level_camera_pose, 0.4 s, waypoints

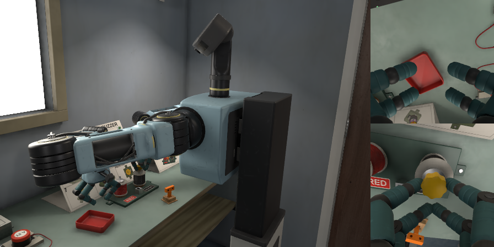R -179 520 1237, 0 100 0, 39 0 92, 24, tips 19 -17 130, 19 22 131, -19 5 127, -19 -6 126. L -271 490 870, 0 100 0, -71 -1 -70, 32, tips 19 24 109, 19 -24 109, -19 -24 110, -19 24 109. Base. Camera 622, 1 24 97, 100 -3 0
R455630559500600500539500592024t500500500i500500500m500500500r500500500 L432623468500600500429499430032t500500500i500500500m500500500r500500500 B500500500

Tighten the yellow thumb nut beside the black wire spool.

R451630556500600500600500500009t500513495i500475490m500489494r500511494 L433623467500600500429499430032
